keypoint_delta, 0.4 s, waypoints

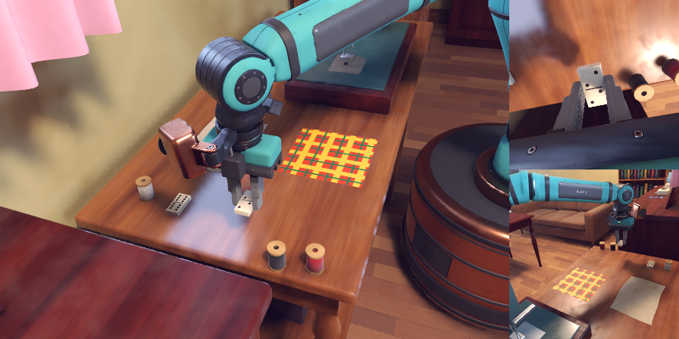R -44 502 567, 0 100 0, 93 0 -38, 25. Camera 587, -4 61 79, 100 6 0

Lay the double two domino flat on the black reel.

R515494474524500491478500510
